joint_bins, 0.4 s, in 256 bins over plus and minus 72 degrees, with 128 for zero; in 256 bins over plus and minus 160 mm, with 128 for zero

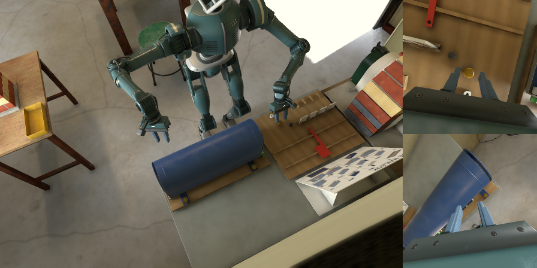R joints 121 78 -109 93 -87 86 48, 473 -473 1067, 29 0 -96, -53 -83 -16, 36. L joints 51 37 -67 100 43 -81 57, 508 161 815, 34 0 -94, 0 -100 0, 42. Torso joints 390. Base. Camera 1036 -450 2023, -47 13 -87, 41 91 -9

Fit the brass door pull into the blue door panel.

128 128 128 128 128 128 128 83 124 126 126 122 123 135 127 98 128 128 128 128
